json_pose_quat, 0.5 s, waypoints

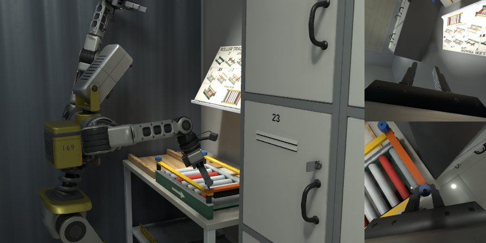R 280 -522 134, 39 -20 -90, -47 -88 0, 27. L 312 43 757, 40 -87 -28, 88 45 -13, 41. Camera -464 -1599 551, 51 85 -16, 86 -51 -1
{"right": {"position": [0.280, -0.522, 0.134], "rotation": [0.053, 0.946, -0.234, 0.218], "gripper": 0.027}, "left": {"position": [0.312, 0.043, 0.757], "rotation": [0.482, 0.384, 0.703, -0.355], "gripper": 0.041}}

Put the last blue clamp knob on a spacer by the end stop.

{"right": {"position": [0.279, -0.521, 0.128], "rotation": [0.053, 0.946, -0.236, 0.217], "gripper": 0.000}}
